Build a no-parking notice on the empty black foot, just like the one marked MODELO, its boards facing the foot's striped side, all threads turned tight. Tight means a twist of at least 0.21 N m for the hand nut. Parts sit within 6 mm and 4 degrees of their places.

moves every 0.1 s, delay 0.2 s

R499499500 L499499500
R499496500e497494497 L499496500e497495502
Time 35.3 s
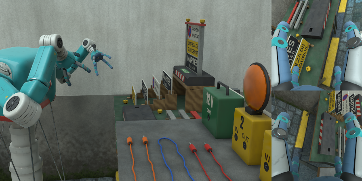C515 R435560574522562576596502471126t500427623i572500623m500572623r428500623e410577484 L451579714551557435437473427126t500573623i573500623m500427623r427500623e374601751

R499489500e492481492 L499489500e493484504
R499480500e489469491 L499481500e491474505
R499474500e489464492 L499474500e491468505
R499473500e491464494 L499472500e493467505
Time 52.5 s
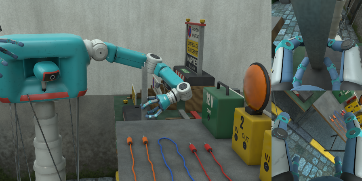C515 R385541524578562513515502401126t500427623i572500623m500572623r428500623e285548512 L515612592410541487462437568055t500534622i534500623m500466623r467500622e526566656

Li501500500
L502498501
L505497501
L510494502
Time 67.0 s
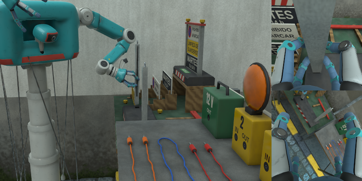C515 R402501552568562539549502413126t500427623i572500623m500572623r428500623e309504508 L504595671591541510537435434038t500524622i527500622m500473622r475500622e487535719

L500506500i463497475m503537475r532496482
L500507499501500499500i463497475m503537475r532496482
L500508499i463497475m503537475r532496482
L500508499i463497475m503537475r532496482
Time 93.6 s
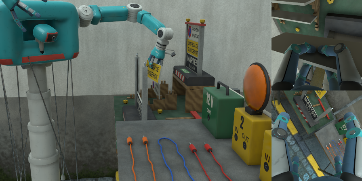C515 R402501552568562539549502413126t500427623i572500623m500572623r428500623e309504508 L530571671471592527575539446009t500512619i512500619m500490619r490500619e502500707

L502468456i482499488m501515490r514499491
L497465458501500498500i482499488m501515490r514499491
Re500501500 L491464460501501496500i482499488m501515490r514499491e506487474
L485463464502502494500i482499488m501515490r514498491e504476477
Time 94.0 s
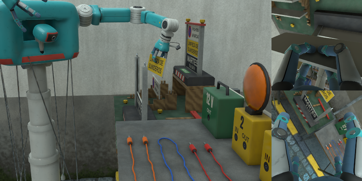C515 R402501552568562539549502413126t500427623i572500623m500572623r428500623e309504508 L532559651471592527575540446009t500512619i512500619m500490619r490500619e506501694

L479462469502503493500i482498488m501515490r514498491e502472481
L472462474503503492500i482498488m501515490r514498491e499473488
L467465480503503491500i482498488m501515490r514498491e498472489
L467472486503503491500i482498488m501515490r514498491e497476493
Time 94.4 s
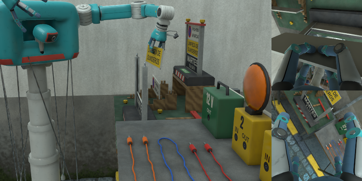C515 R402501552568562539549502413126t500427623i572500623m500572623r428500623e309504508 L525543636481593531576534445009t500512619i512500619m500490619r490500619e507490686

L470479491502503493500i482498488m501515490r514498491e497481494
L477488496502502495500i482498488m501515490r514498491e497486497
L485494499501501497500i482498488m501515490r514498491e498491498
L493497500i482498488m501515490r514498491
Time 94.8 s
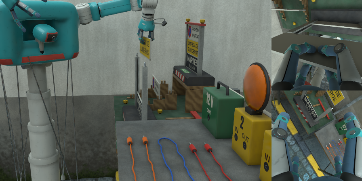C515 R402501552568562539549502413126t500427623i572500623m500572623r428500623e309504508 L512533631494593536577527443009t500512619i512500619m500490619r490500619e506481683

Lt500493497i482498488m501515490r514498492
Li482498488m501515490r514498492
Li482498488m501515490r514498491
Lt500493496i482498488m502515490r514498491
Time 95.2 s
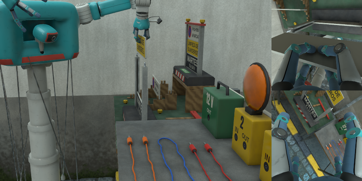C515 R402501552568562539549502413126t500427623i572500623m500572623r428500623e309504508 L510532630495593536578526443009t500513620i512500619m500490619r490500619e506480683

L499500501i482498488m502515490r514498491
L499503501i482498488m502515490r514498491
L499507501500501500500i482498488m502515490r514498491
L498511501500501501500i482498488m502515490r514498491
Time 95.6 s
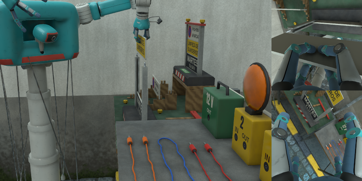C515 R402501552568562539549502413126t500427623i572500623m500572623r428500623e309504508 L510533630495593536578526443009t500513620i512500619m500490619r490500619e506480683

L498513501500501501500i482498488m502515490r514498491
L499514501500501501500i482498488m502515490r514498491
L499513501i482498488m502515490r514498491
L499511501i482498488m502515490r514498491
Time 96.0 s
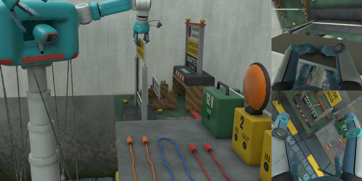C515 R402501552568562539549502413126t500427623i572500623m500572623r428500623e309504508 L509538631495593537576527442009t500513620i512500619m500490619r491500619e506483683

L499509501i482498488m502515490r514498491
L499508501i482498488m502515490r514498491
L499505501i482498488m502515490r514498491
L499502500i482498488m502515490r514498491
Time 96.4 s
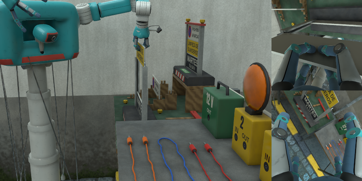C515 R402501552568562539549502413126t500427623i572500623m500572623r428500623e309504508 L509543631494593537576528441009t500513620i512500619m500490619r491500619e507484683

L499500500i482498488m502515490r514498491
Li482498488m502515490r514498491
Li482498488m502515490r514497491
Li482498488m502515490r514497491
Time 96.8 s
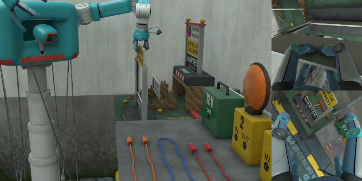C515 R402501552568562539549502413126t500427623i572500623m500572623r428500623e309504508 L509545631494593537576528441009t500513620i512500619m500490619r491500619e507485682

L500499501i482498488m502515490r514497491
L500502501i482497488m502515490r514497491
L499507501i482497488m502515490r514497491
L499514500i482497488m502515490r514497491
L499521500i482497488m502515490r514497491
L500528501499500500500i482497488m502515490r514497491
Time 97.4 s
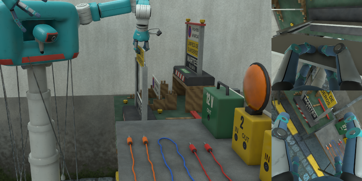C515 R402501552568562539549502413126t500427623i572500623m500572623r428500623e309504508 L509547631494593537576528441009t500513620i512500619m500490619r491500619e507486682

L500533501i482497488m502515490r514497491
L499535501i482497488m502515490r514497491
L499535500499501500500i482497487m502515490r514497491e502514494
L499535500i482497487m502515490r513497491e501512495
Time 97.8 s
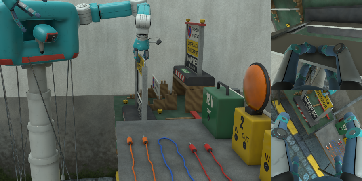C515 R402501552568562539549502413126t500427623i572500623m500572623r428500623e309504508 L509561631494593536576528441009t500513620i512500619m500490619r491500619e508493681

L500534501i481497487m502515489r513497491
L500533501i481497487m503515489r513497491
L500530500i481497488m503516490r513497492
L499527501499500500500i481497488m503516490r513497492
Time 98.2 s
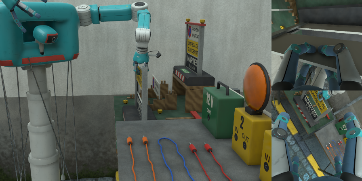C515 R402501552568562539549502413126t500427623i572500623m500572623r428500623e309505508 L509577631494593536576527441009t500513620i512500619m500490619r490500619e509499678

L499522501i481497488m503516490r513497492
L499515501i481497487m503516489r513497491
L499509501t500495498i485498491m502512493r510498494
L499504501t500498499i495499497m501504498r504499498
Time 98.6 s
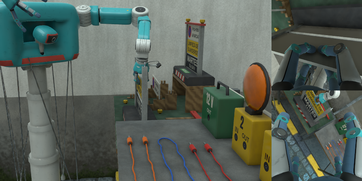C515 R402501552568562539549502413126t500427623i572500623m500572623r428500623e309505508 L509589631494594535576527440009t500513620i512500620m500490619r490500619e509505676

L499501500t500501500i501500500m500499500r499500500
Lt500502500i502500500m500498500r498500500
L500499500t500503500i503500500m500497500r497500500
hold
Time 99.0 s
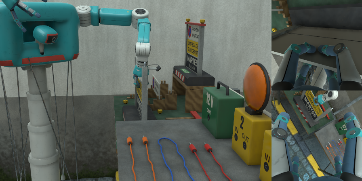C515 R402501552568562539549502413126t500427623i572500623m500572623r428500623e309505508 L509591631494594535576527440012t500514620i513500620m500489620r489500620e509506675

hold
L499495501
L499491501t500501501i502500501m500497501r496500501
L500485501t500503501i503500502m500495502r495500502
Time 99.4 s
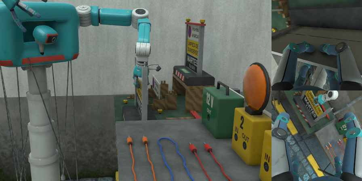C515 R402501552568562539549502413126t500427623i572500623m500572623r428500623e309505508 L509591631494594535576527440017t500516620i515500620m500486620r487500620e509506675

L501479502t500508502i508500503m500490503r490500503
L504474507t500510502i511500503m500488503r488500503
L508472513t500509502r490500502
L514475524t500505501i506500501m500494501
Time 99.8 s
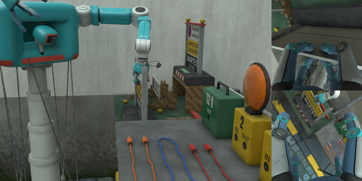C515 R402501552568562539549502413126t500427623i572500623m500572623r428500623e309505508 L510584631494594535576527440028t500521622i520500622m500480622r480500622e509501678

L520481533501500499500i503500500
L524489542t500501500i502500500m500498500r498500500
L525496548
L525500550
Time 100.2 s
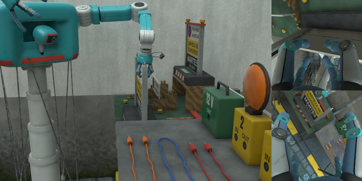C515 R402501552568562539549502413126t500427623i572500623m500572623r428500623e309505508 L517575642495593535576526440042t500528623i528500623m500472623r473500623e507495691

L523503551
L521505552
L519507553501500499500
L517508553
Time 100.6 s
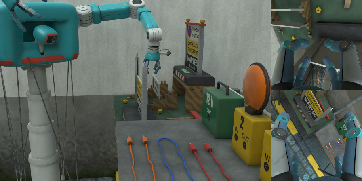C515 R402501552568562539549502413126t500427623i572500623m500572623r428500623e309505508 L527576664495593535576527441044t500529623i528500623m500472623r472500623e502491704

L515509553
L512510554
L510511554
L508512554
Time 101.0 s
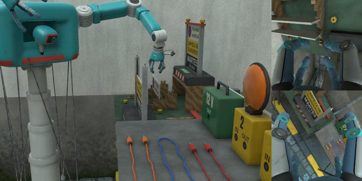C515 R402501552568562539549502413126t500427623i572500623m500572623r428500623e309505508 L535580687496593536576526441044t500529623i528500623m500471623r472500623e497489714

L505514553
L502517552
L500519551
L498520544500499500500
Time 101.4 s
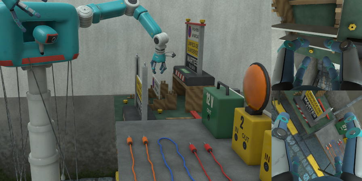C515 R402501552568562539549502413126t500427623i572500623m500572623r428500623e309505508 L538586710496593536576526441044t500529623i528500623m500471623r472500623e494488719

L497520535
L497516524
L498510514
L499505506
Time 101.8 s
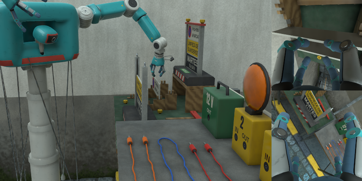C515 R402501552568562539549502413126t500427623i572500623m500572623r428500623e309505508 L537595728496593536577526442044t500529623i528500623m500471623r472500623e494491720

hold
hold
hold
L499501501t500495500i495500500m500505500r505500500
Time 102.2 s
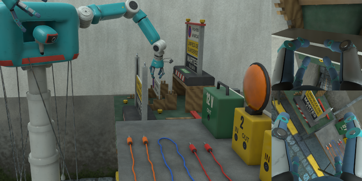C515 R402501552568562539549502413126t500427623i572500623m500572623r428500623e309505508 L537598730496593536577526442044t500529623i528500623m500471623r472500623e494492719

L499503502
L499508504500500499500t500495500i495500500m500505500r505500500
L499512505t500495500i495500500m500505500r505500500e505507494
L498516506t500497499i495500499m500505499r505500499
L499517506t500491497i487500495m500513495r513500495
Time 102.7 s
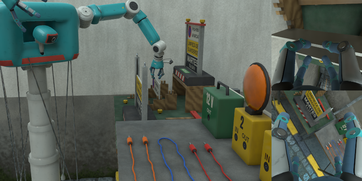C515 R402501552568562539549502413126t500427623i572500623m500572623r428500623e309505508 L537600731496593536577526442034t500523623i524500623m500476623r476500623e495494718

L498517508501500500500t500497499i496500498m500504498r504500498
L499515507t500493497i491500496m500509496r509500496
L499512505t500504502i505500503m500495503r495500503
L500509504t500500502i502500503m500498503r498500503
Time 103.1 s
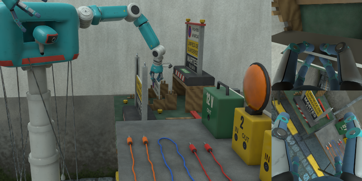C515 R402501552568562539549502413126t500427623i572500623m500572623r428500623e309505508 L536608734497593537577526442019t500517621i515500621m500485620r485500620e497500716

L500505503t500500502i506500503m500499503r499500503
L499502502t500496501m500503501r503500501
Lt500495500m500505500r505500500
Lt500495500m500505500r505500500
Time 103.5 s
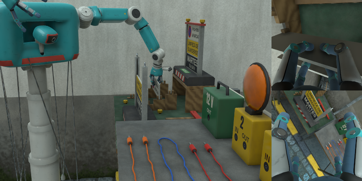C515 R402501552568562539549502413126t500427623i572500623m500572623r428500623e309505508 L536612735497593537577526442020t500516623i518500623m500483623r483500623e497502715

L500499500t500495500m500505500r505500500
Lt500500499m500501500r506500500
Lt500493496i490500496m500509495r509500495
L500496500t500487492i481500490m500519488r518500488
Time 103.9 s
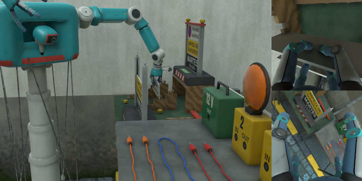C515 R402501552568562539549502413126t500427623i572500623m500572623r428500623e309505508 L536612735497593537577526442012t500512624i520500623m500487624r488500624e497502715

L500493500t500481488i475500485m500524483r524500482
L499487500i482500489m500521486r521500485
L499481499i483500490m500520487
L499473495t500483489
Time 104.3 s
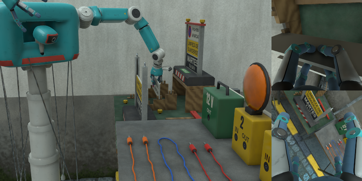C515 R402501552568562539549502413126t500427623i572500623m500572623r428500623e309505508 L536611735497593537577526442007t500512623i513500620m500491621r491500622e497502716

L498468489500501500500
L498464480e493472505
L496462472e492474506
L495462465501500500500
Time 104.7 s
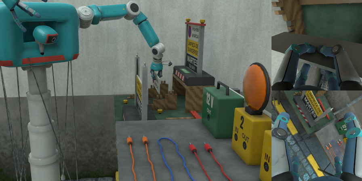C515 R402501552568562539549502413126t500427623i572500623m500572623r428500623e309505508 L536601733497593537577526441007t500511622i513500620m500491621r491500622e495493719

L493464462
L493464458501500499500i483501490r521501485
L493465457i483501490r521501485
L492466457i483502490r521502485
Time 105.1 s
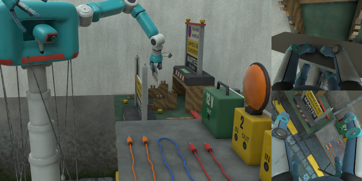C515 R402501553568562539549502413126t500427623i572500623m500572623r428500623e309504508 L533583716497592538577526441007t500511622i513500620m500491622r491500622e490482722

L491467456i483502490r521502485
L491468456i483502490r521502485
L490468456501500500500i483502490r521502485
L489468456i483502490r521502485
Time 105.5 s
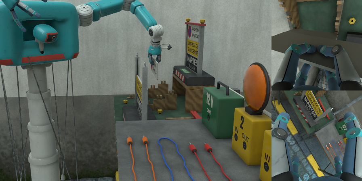C515 R402501552568562539549502413126t500427623i572500623m500572623r428500623e309504508 L530569697498592539577526441007t500511622i513500620m500491622r491500622e490480721

L489468456i483502490r521502485
L488469456i483502490r521502485
L488469456i483502490r521503485
L487469455499499500500i483503490m499519487r521503485
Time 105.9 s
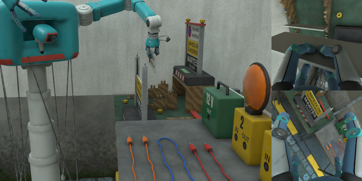C515 R402501552568562539549502413126t500427623i572500623m500572623r428500623e309504508 L526557680498592539577527442007t500511622i513500620m500491622r491500622e493480717

L487469455i483503490r521503485e514500474
L486470455i483503490r521503485e514499470
L485471455i483503490m499519487r521503485e513498468
L483474456499499501500i483503490m499519487r521503485
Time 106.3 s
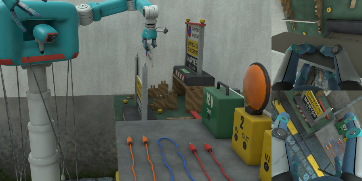C515 R402501552568562539549502413126t500427623i572500623m500572623r428500623e309504508 L521544661498592539577526442007t500511622i513500620m500491622r491500622e499481708

L483477457t500482489i483503490m499519487r521503485
L484484461499499500500i483503490m499519487r521503485
L486490468499499500500i483504490m499519488r521504485
L490496479i483504490m499519488r521504485e502495481
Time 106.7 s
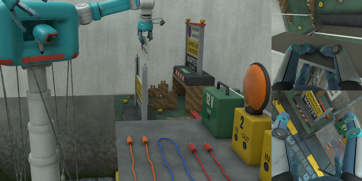C515 R402501552568562539549502413126t500427623i572500623m500572623r428500623e309504508 L513533639497593538577526442007t500511622i513500620m500491622r491500622e505481689

L494499488i483504490m499519488r521504485e500493488
L497500495i483504490m499519488r521504485
Li483504490m499519488r521504485
Li483504490m499519488r521504485
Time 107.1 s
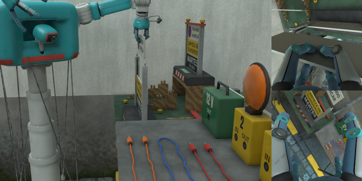C515 R402501552568562539549502413126t500427623i572500623m500572623r428500623e309504508 L509532631496593537578526443007t500511622i513500620m500491622r491500622e506479683

Li483504490m499519488r521504485
L499498501i483504490m499518488r521504485
Li483504490m499518488r521504485
Li483504490m499518488r521504485
L499498501i483504490m499518488r521504484
Li483504490m499518489r521504485
Li483504490m499518489r521504485
Li483505490m499518489r521504485
Li484505490m499518489r521505485
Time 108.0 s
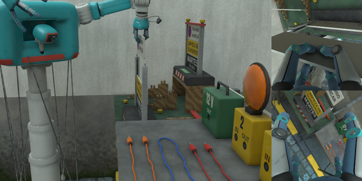C515 R402501552568562539549502413126t500427623i572500623m500572623r428500623e309504508 L509532631496593537578526443007t500511622i513500620m500491622r491500622e506479683

Li484505490m499518489r521505485
L499501501i484505490m499518489r521505485
L499504501500499500500i484505490m499517489r521505484
L500507501i484505490m499517489r521505484
L500509501500500501500i484505490m499517489r521505484
L499511501500500501500i484505490m499517489r521505484
L499513501t500482488i484505490m499517489r521505484
